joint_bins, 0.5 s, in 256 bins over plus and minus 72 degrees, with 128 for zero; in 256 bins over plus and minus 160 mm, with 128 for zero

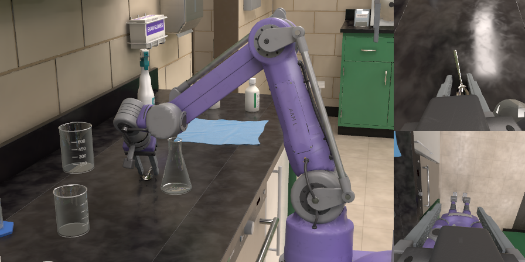R joints -34 13 43 -4 84 34, 348 40 369, 0 0 -100, 0 -100 0, 80. L joints 85 20 127 43 82 -80, 157 662 17, 59 8 -80, 13 -99 0, 32. Torso joints 299. Camera -1242 85 578, 91 28 -29, 29 -96 -2

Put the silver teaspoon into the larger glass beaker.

128 128 128 128 128 128 255 128 128 128 128 128 128 0 128
